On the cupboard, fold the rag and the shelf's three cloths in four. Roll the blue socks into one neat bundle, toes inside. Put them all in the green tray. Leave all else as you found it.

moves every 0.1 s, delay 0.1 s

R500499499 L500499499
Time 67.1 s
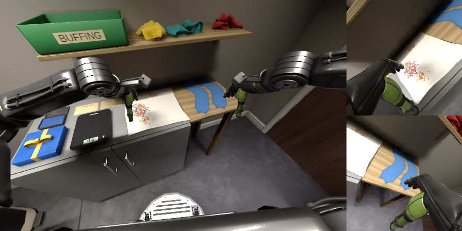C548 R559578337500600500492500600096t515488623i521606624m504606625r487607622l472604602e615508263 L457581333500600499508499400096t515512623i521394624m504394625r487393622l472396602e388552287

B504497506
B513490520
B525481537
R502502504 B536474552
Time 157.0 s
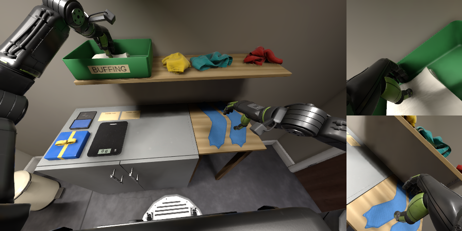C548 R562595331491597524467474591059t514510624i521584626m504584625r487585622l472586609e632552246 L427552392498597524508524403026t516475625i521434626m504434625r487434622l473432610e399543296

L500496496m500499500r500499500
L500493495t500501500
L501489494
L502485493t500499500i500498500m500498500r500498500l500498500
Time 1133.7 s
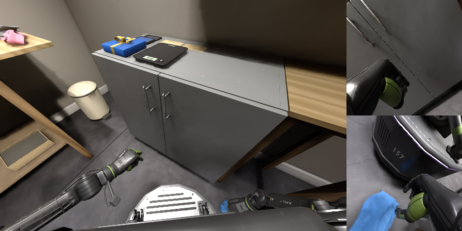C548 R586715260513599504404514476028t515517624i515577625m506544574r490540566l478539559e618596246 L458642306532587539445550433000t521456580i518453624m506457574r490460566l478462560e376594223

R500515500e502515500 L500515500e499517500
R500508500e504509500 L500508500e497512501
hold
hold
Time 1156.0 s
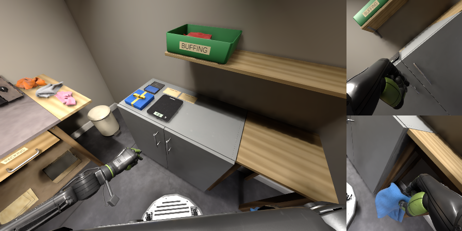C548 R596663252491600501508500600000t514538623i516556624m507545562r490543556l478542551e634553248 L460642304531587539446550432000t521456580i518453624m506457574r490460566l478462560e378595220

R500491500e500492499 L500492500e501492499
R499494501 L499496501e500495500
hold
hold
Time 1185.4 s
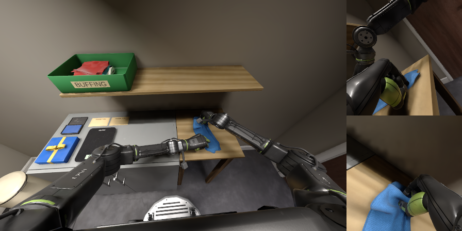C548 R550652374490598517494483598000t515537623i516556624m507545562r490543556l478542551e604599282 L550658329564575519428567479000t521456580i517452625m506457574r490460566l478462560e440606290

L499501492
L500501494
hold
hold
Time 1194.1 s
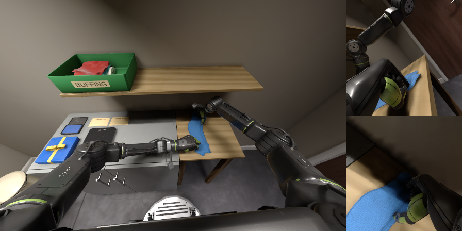C548 R548654382496599484493516598043t515507624i515587625m507544574r490540566l479539559e590593299 L536657327566574514428567484000t521456580i518457623m506457574r490460566l478462560e428601292

L496502500
Li502508496
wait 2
L498502499
R500500498
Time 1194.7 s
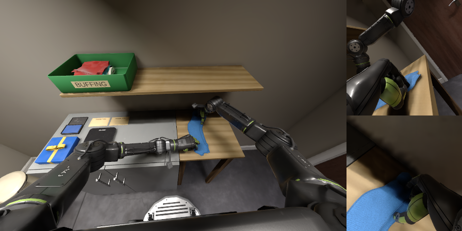C548 R548654382496599484493516598043t515507624i515587625m507544574r490540566l479539559e590593299 L535657327566574514428567484000t521456580i518458622m506457574r490460566l478462560e427600292

R500495497501501500500
R500491494503500500500i501501500
R500487492505500500500 L498503499
R500485490507500500500t500501500i500499500
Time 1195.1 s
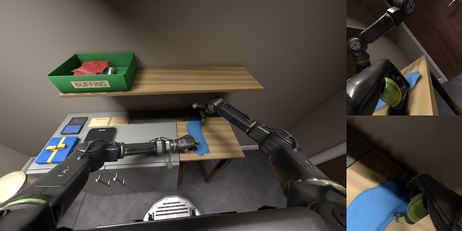C548 R549651380496599487493513599044t515507624i515588625m507544574r490540566l479539559e592593297 L535657327566574514428567484000t521456580i518459622m506457574r490460566l478462560e427600292

R500488489507500501500t500506500i500494500m500500498r500500499l500500499 L498503497
R500492487506500501500t500501500i500499500m499500500r499500500l500499500 L498503495
R501493484506500501500t500499500r500500501 L499503492
R502493482506500502500i500501500m500500501r500500501l500500501 L499503489
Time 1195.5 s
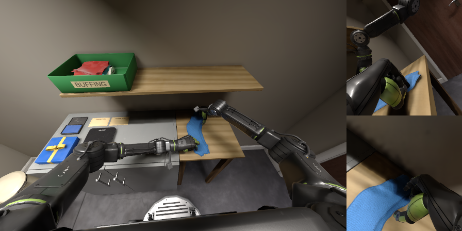C548 R549647376495600497494503600040t515510624i515585625m506544574r490540566l479539559e599594292 L535657326566574514428567484000t521456580i518459621m506457574r490460566l478462560e427601292

R503494480506500502500 L499503487
R503495478506501502500t500501500i500498500r500500499 L500503487
R503495476506501503500t500501500i499500500 L500503487
R503495475506500503500t500502500i500498500e519496479 L500504488
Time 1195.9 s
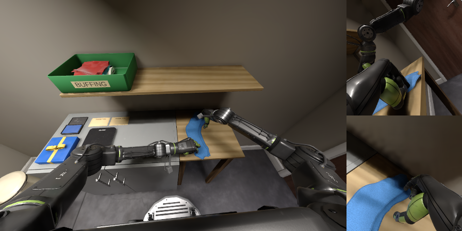C548 R551645367492599507495493600041t515508624i515585625m506544574r490540566l479539560e607595284 L535657322566574514427567485000t521456580i519460621m506457574r490460566l478462560e425602289

R503496474506500502500t499500500i500501500 L499504491
R504497473506500502500t500501500i500498500 L498503494
R503497473506500503500t500499500i500501500 L497498496
R503497473507500503500t500501500i500498500 L496492497
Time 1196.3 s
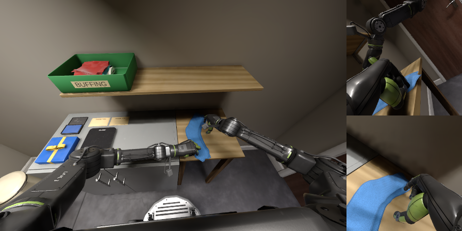C548 R553644357489598517496483598039t515509624i515584625m506544574r490540566l479539560e615593273 L535657319565574514427567484000t521456580i519460621m506457574r490460566l478462560e423604288

R502497472507501502500t500499500i500501500 L494486498
R502497473507501501500t500501500i500498500 L492483499i499497502
R502498474507500501500i500501500 L489486499500501499500i498491505
R501500474507500501500i500499500 L486490499i498491504
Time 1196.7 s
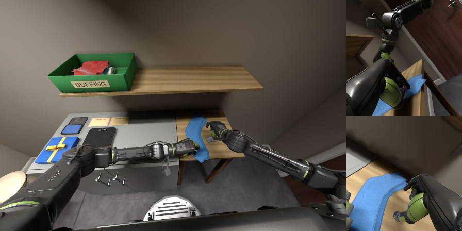C548 R554643345486595528497472596039t515509624i515584625m506544574r490540566l479539560e620592262 L532652319565574514427567484000t521456580i519461621m506457574r490460566l478462560e419602288

R500500475508501501500i500501500e507497480 L484492499500501499500i499494503
R499500474509501501500t500501500i500498500 L481492499500501499500
R498500472509500501500i500499500 L479493499500502499500
R497500470510501500500t500501500i500498500 L480494500501502498500
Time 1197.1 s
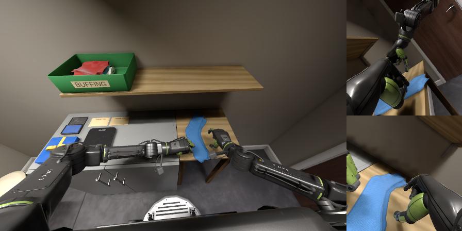C548 R554643335485590540498459591038t515510624i515583625m506544574r490540566l479539560e624591253 L525648318566574513428568486000t521456580i518454624m506457574r490460566l478462560e413598288

R496501469510501500500i500501500 L481495500
R495502469510501500500t500501500i500498500 L483496499500501499500
R494502470511501500500i500501500e496507477 L488496500
R494502472511502500500t500501500i500498500e494508479 L492498500500501500500
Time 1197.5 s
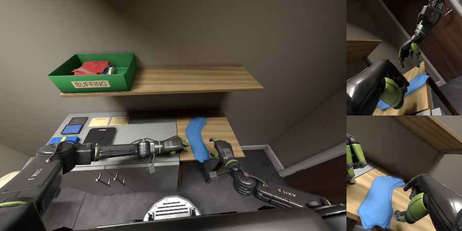C548 R553643323485584552499448585037t515511624i515583625m506544574r490540566l479539560e624592241 L518647319568572513429569487000t521456580i518454624m506457574r490460566l478462560e407593288

R493502473511502500500i500501500 L496499499
R493502475511501500500t500501500i500498500
R493503478510501500500t501500500i500501500
R493503483509501500500t500501500i500498500
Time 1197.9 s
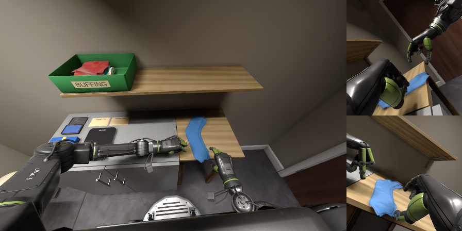C548 R550645311487573567501433574036t515512624i515582626m506544574r490540566l479539560e621596232 L516647319568572512429569488000t521456580i518454624m506457574r490460566l478462560e406592288

R494503488509501500500t501500500i500501500
R495503492508501500500t500501500i500498500
R494505496507501500500t499500500i500501500
R494507499507502500500t500502500i500498500
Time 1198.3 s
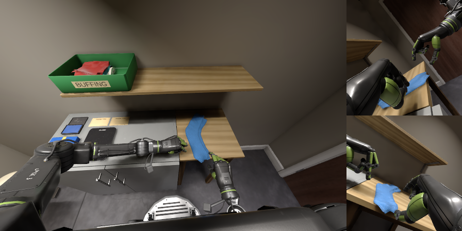C548 R548646307488564576503424565035t515512624i515581626m506544574r490540566l479539560e617601227 L516646319568572512429569488000t521456580i518454624m506457574r490460566l478462560e406592288

R495509502508502500500t500501500i500501500
R495511503507502499500t500502500i500498500
R494512504506501499500t500499500i500501500
R494512505506501499500t500499500i500500499
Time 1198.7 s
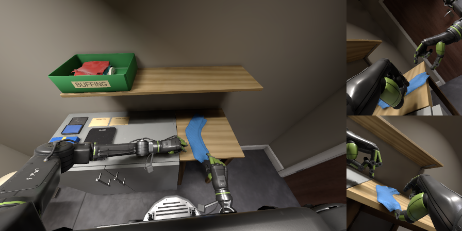C548 R546650308490555583504417556033t515514624i515580626m506544574r490540566l479539560e611607226 L516646319568572512429569488000t521456580i518454624m506457574r490460566l478462560e406592288

R495512505506502499500i500501500
R496511503505501499500t500501500i500499500
R497507502503501500500t500501500
R498504501i500499500
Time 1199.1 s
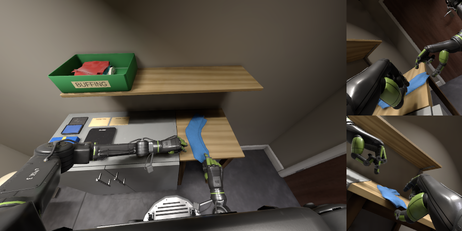C548 R544655311492548587504413549034t515513624i515580625m506544574r490540566l479539560e605613227 L516646319568572512429569488000t521456580i518454624m506457574r490460566l478462560e406592288

R499501500501500500500
R500500500
hold
hold
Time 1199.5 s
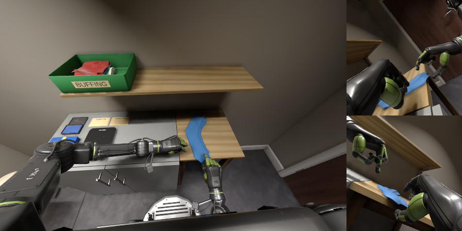C548 R544656311493547588504412548033t515513624i515580625m506544574r490540566l479539560e603614227 L516646319568572512429569488000t521456580i518454624m506457574r490460566l478462560e406592288

hold
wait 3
R499502499t500499500i500501500
R497505499t500498500i500502500
R496506500501500499500
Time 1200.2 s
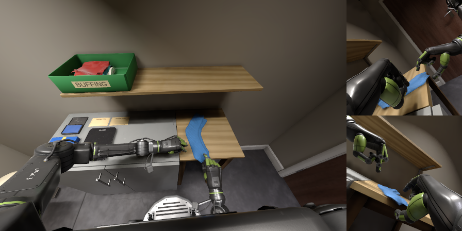C548 R543657311493547588504412548034t515513624i515580625m506544574r490540566l479539560e603615227 L516647319568572512429569488000t521456580i518454624m506457574r490460566l478462560e406592288

R496507500
R497506501
R498504501
R498503502
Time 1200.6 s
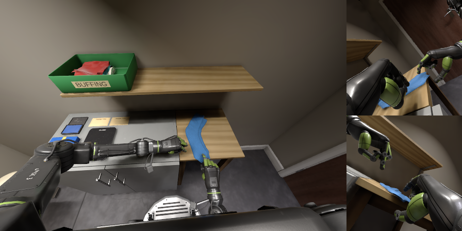C548 R542660312493547588503412547036t515512624i515582625m506544574r490540566l479539560e600617228 L516646319568572512429569488000t521456580i518454624m506457574r490460566l478462560e406592288

R498503502
R498503502
R498502501
R499501501
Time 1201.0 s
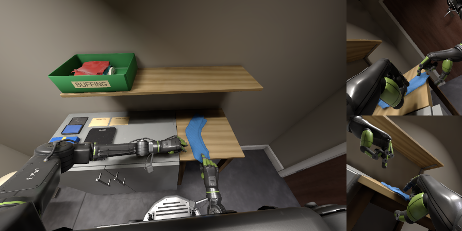C548 R542662313493547588503412547036t515512624i515582625m506544574r490540566l479539560e599618229 L516646319568572512429569488000t521456580i518454624m506457574r490460566l478462560e406592288

R499501500
R499500500
hold
hold
hold
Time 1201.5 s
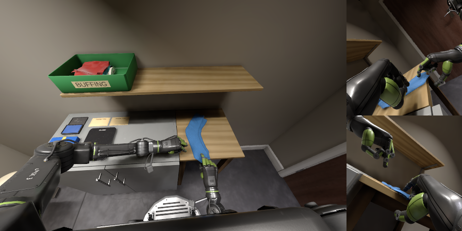C548 R541662313493547588503412547036t515512624i515582625m506544574r490540566l479539560e598618229 L516647319568572512429569488000t521456580i518454624m506457574r490460566l478462560e406592288

hold
R500500499
hold
R500500499
R500500499
R500501499
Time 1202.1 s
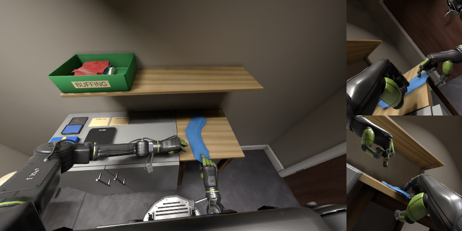C548 R541663313493547588503412547036t515512624i515582625m506544574r490540566l479539560e598618229 L516647319568572512429569488000t521456580i518454624m506457574r490460566l478462560e406592288

hold
R499500500
R499500500
R500501499
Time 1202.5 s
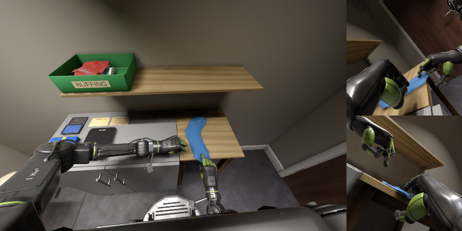C548 R541663313493547588503412547036t515512624i515582625m506544574r490540566l479539560e598618229 L516647319568572512429569488000t521456580i518454624m506457574r490460566l478462560e406592288

hold
R499500499
R499500499
R500501499
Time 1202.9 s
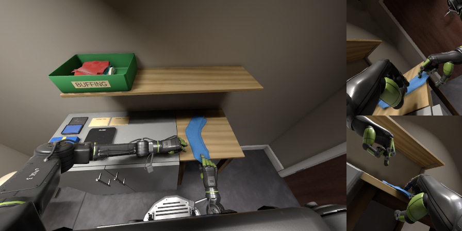C548 R541664313493547588503412547036t515512624i515582625m506544574r490540566l479539560e598619229 L516647319568572512429569488000t521456580i518454624m506457574r490460566l478462560e406592288

hold
R499500499
R499500499
R500501500
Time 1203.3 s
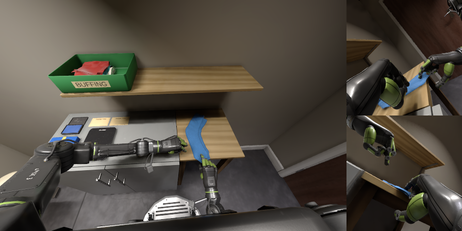C548 R541664313493547588503412547036t515512624i515582625m506544574r490540566l479539560e597619230 L516647319568572512429569488000t521456580i518454624m506457574r490460566l478462560e406592288

hold
R500500499
R500501499
hold
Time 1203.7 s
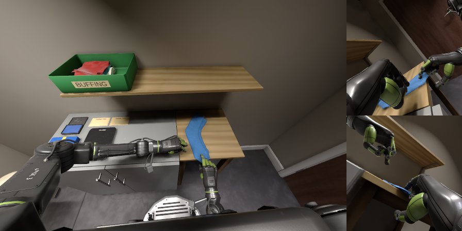C548 R541665313493547588503412547036t515512624i515583625m506544574r490540566l479539560e597619230 L516646319568572512429569488000t521456580i518454624m506457574r490460566l478462560e406592288

hold
R500500499
hold
Ri500498500
hold
Rt500503500i500497500
R500499499t500508500i500492500m500500498r500500499l500500498
R500498498501499500500t500501500i500498500m499500500r500500501l501500500
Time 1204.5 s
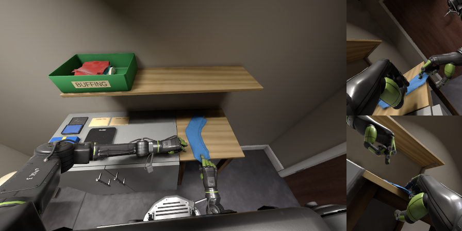C548 R541665313493547588503412547035t515513624i515584625m506544574r490540566l479539560e597619230 L516646319568572512429569488000t521456580i518454624m506457574r490460566l478462560e406592288

R500498497502499500500t500504500i500493500m500500499r500500499l500500499
R500498497502500500500t500501500i500495500m500500501r500500501l500500501
R500497497502500501500i500495500
R500497497502500500500t500502500i500495500
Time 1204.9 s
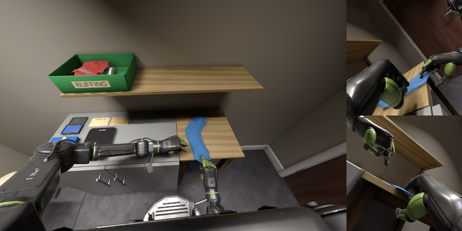C548 R541665312492545589503411545030t515517624i515580625m506544574r490540565l478539559e597619230 L516647319568572512429569488000t521456580i518454624m506457574r490460566l478462560e406592288

R500498498502500500500t500499500i500499500
R500498499502500500500t501505499i501495499m500500499r500500499l501500499
R500498499503500500500t500503500i500495500m500500501r500501500
R500498499503500500500t500504500i500495500m500500501
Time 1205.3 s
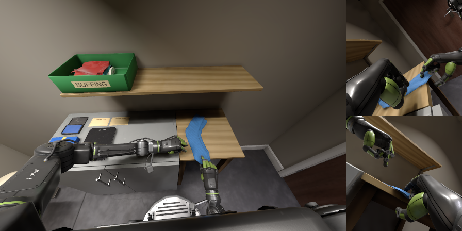C548 R542664312492542590503409542027t515518624i515577625m506544574r490540566l479539560e597619230 L516646319568572512429569488000t521456580i518454624m506457574r490460566l478462560e406592288

R499498499502500500500i500496500
R500497499502500500500t500503500i500495500
R500498498502500499500t500503500i500495500l500500501
R500498498502500499500t500504500i500495500
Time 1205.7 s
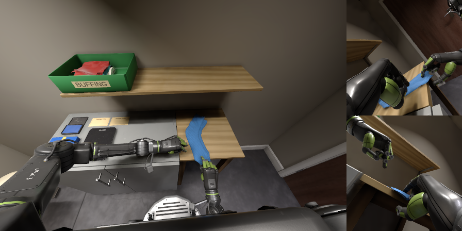C548 R542663312492538592503408539020t515523624i515572626m506543575r490541566l479539559e596620230 L516646319568572512429569488000t521456580i518454624m506457574r490460566l478462560e406592288

R500497499502500500500t499500500i500498500m500500499
R500497499502500500500t500504499i501493499m500500498r500500499l500500499
R500497499502500500500t500504500i500494500m500500499r500499500l500500499
R500497499502500500500i500495500m500500501
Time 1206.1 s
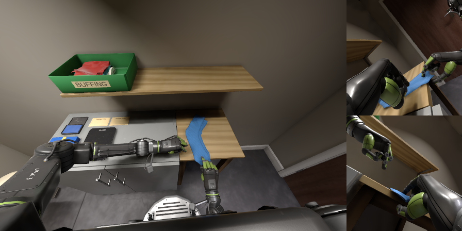C548 R542662312492536593502407536014t515526624i516568625m506543573r490541566l479539559e596620230 L516647319568572512429569488000t521456580i518454624m506457574r490460566l478462560e406592288

Rt500502501i500496500
R500499499501500500500t499500500i500497499
Rt500505499i500492498m500500499r500500499
Rt500502499i500496499m500501500
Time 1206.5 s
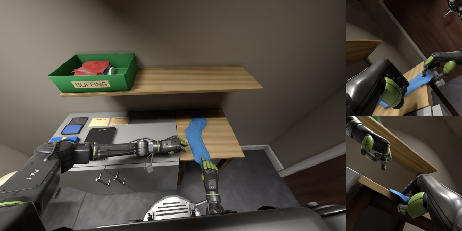C548 R542661312492534594502406534010t515529625i515565626m506543574r490540566l479539559e596620230 L516646319568572512429569488000t521456580i518454624m506457574r490460566l478462560e406592288

R499499500t501506498i501492498m500500498r500501498l500500499
Rt501508498i502489497m500500497r500500497l500500497
R500499498t501508498i502488497m500500497r500500497l501500497
R500499496t500505499m500500497r500500497l501501497
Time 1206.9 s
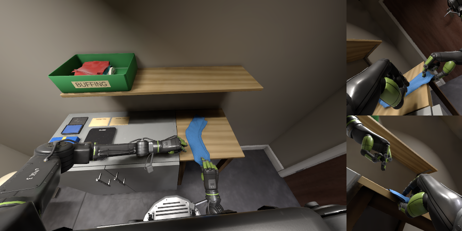C548 R542661312492533594503406534001t516537622i516562625m506543572r490540563l479539557e596620231 L516646319568572512429569488000t521456580i518454624m506457574r490460566l478462560e406592288

R500500495t499494502i500499500m500500503r500500503l500500503
R500500495t499498501i500496499m500500502r500500502l500500503
R500499497t499496501i499501500m500500503r500500503l500500503
R500498498500501500500t500503500i500496499m499500500r500501500l501500500
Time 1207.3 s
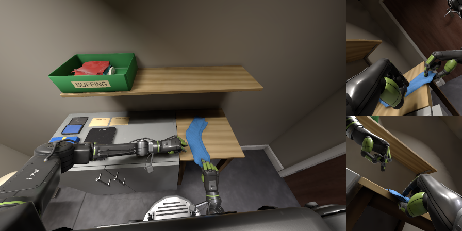C548 R542661310492534594502406534000t515536623i516558624m506543573r490540565l479539558e596620230 L516646319568572512429569488000t521456580i518454624m506457574r490460566l478462560e406592288

R500498499t500499500i500501500m500500501r500500501l500500501
Rt500504499i500496499m500500499r500500499l500500499
Rt500497501i500504501m500500501r500500501l500500501
Ri500503501
Rt500496501
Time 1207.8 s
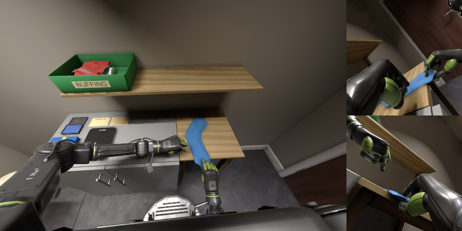C548 R542661310493534594503406534000t515537623i516558624m506543573r490540565l479539559e596620229 L516646319568572512429569488000t521456580i518454624m506457574r490460566l478462560e406592288

Rt500503501i500497501
R500496500
R500494500t500505500i500495500
Rt500506500i501494500
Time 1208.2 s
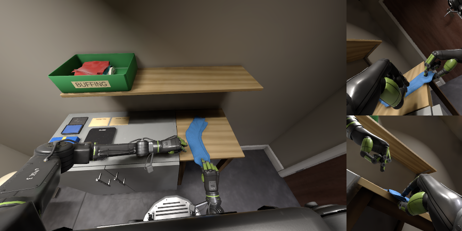C548 R542660310493534594503406534000t515536625i516558626m506543574r490540566l479539560e597619229 L516646319568572512429569488000t521456580i518454624m506457574r490460566l478462560e406592288

R499498499t500506500i501494500
Rt500506500i501492499
Rt500508499i501491498
Rt500506498i501493498
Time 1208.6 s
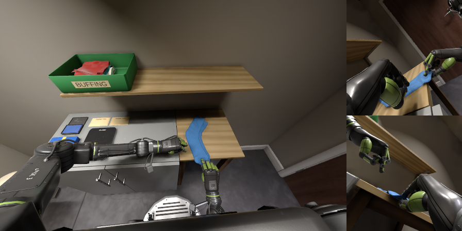C548 R542659310493534594503406534000t515539626i516555627m506543574r490540566l479539560e597619229 L516646319568572512429569488000t521456580i518454624m506457574r490460566l478462560e406592288

Rt501511496i502489497m500500499r500500499l500500499
Rt501515494i502484494m500500497r500500497l500500497
Rt501516494i502483494l501500497
Rm500500497r500500497
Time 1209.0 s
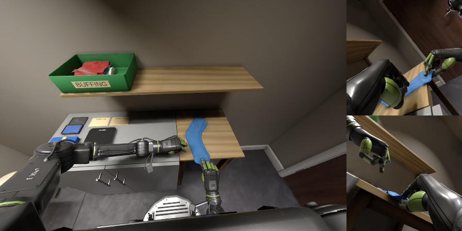C548 R542659310493534594503406534000t515539626i516554626m506543573r490540565l479539558e597619229 L516647319568572512429569488000t521456580i518454624m506457574r490460566l478462560e406592288

Rm500500497r500500497l501501498
Rm500500497l500500498
Rm500500497r500500497l500500498
Rm500500497l500500498
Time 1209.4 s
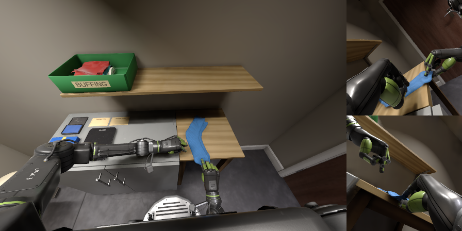C548 R542659310493534594503406534000t515538626i516553626m506544569r490540561l479540556e597619229 L516646319568572512429569488000t521456580i518454624m506457574r490460566l478462560e406592288

R500498500499500499500m500500497r500501497l500501498
R500496500497500499500m500500497l500501498
R500495499495500500500r499501498l500501498
R500494499494500500500m500501498
